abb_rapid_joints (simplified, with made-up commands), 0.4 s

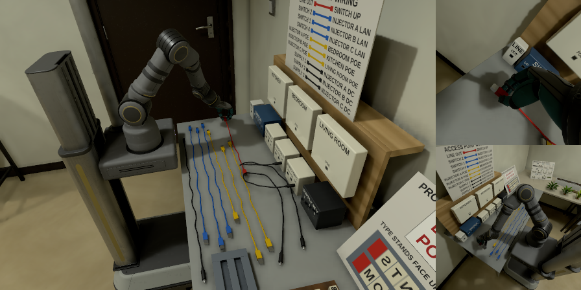R joints 9 35 46 127 -115 35 132, 425 218 792, 0 14 -99, 100 1 0, 9, tips 13 28 104, 20 50 105, 6 50 105. Torso joints 496. Base. Camera 232 -929 1455, 10 81 -58, 98 -17 -7
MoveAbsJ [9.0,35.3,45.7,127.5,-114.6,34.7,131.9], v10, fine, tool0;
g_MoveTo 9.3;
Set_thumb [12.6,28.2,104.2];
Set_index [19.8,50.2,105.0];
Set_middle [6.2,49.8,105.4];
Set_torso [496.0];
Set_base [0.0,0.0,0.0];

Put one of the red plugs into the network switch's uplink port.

MoveAbsJ [0.1,38.0,47.0,113.5,-94.8,42.0,119.0], v200, fine, tool0;
g_MoveTo 0.0;
Set_thumb [13.8,45.2,97.6];
Set_index [18.6,42.8,102.3];
Set_middle [5.2,40.7,101.4];
Set_base [0.1,0.1,0.0];
